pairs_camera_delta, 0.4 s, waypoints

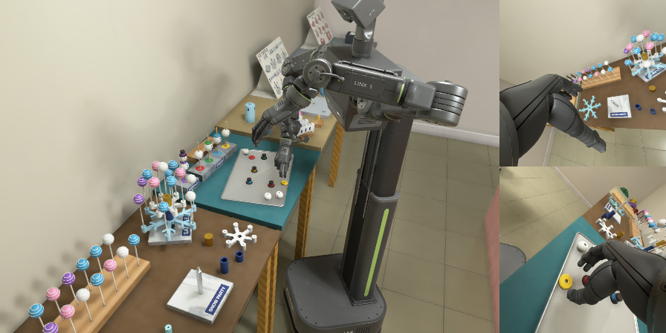R 156 25 1794, 0 83 55, -35 52 -78, 41, tips 13 12 104, 20 66 105, 5 66 105, -9 34 55, -18 32 50. L 63 -73 1059, 0 83 56, 99 -9 13, 81, tips 13 10 103, 18 -89 104, 3 -90 105, -11 -90 102, -24 -88 86. Base. Camera 1058, 0 -83 -56

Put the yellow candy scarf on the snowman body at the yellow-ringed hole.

R: position x=-1 y=+42 z=+21 grip=+1 thumb thumb_x=-1 thumb_y=+0 thumb_z=+0 index index_x=+0 index_y=+0 index_z=+0 middle middle_x=+0 middle_y=+0 middle_z=+0 ring ring_x=+0 ring_y=+0 ring_z=+0 little little_x=+0 little_y=+0 little_z=-1 | L: position x=+0 y=+0 z=+0
